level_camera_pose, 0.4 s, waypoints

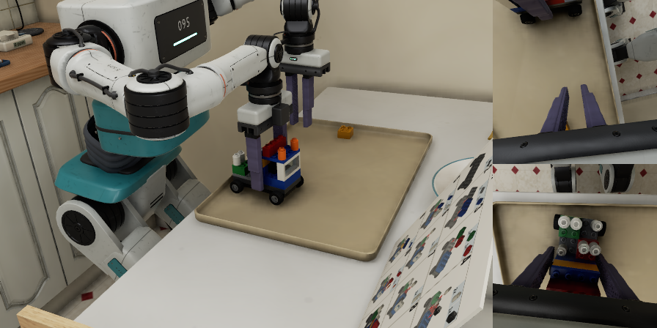R 12 519 965, 0 100 0, 57 0 82, 78. L 94 474 1141, 0 100 0, -82 0 58, 24. Base. Camera 1310, -3 45 89, 100 7 0
R503630491500600500557500582078 L524618535500600500418500558024 B500500500

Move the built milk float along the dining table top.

R503630491500600500558500581052 L523618535500600500418500558024
